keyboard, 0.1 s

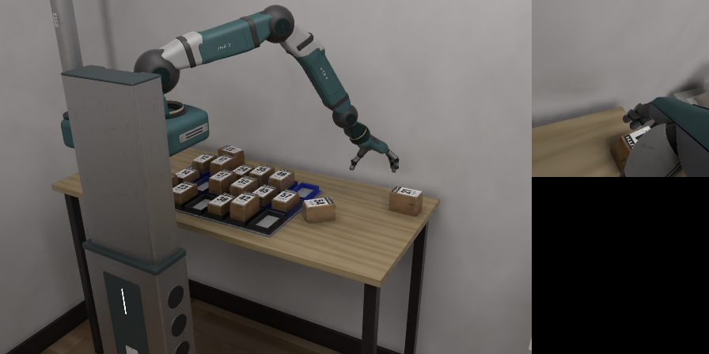R 324 719 1674, -5 97 24, 100 4 3, 96, tips 15 -19 119, 22 113 120, 4 114 121. Base. Camera 851, -1 40 91, 100 3 0

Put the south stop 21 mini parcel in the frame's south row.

> d24 f6 s12 i7 e8 l2 x1
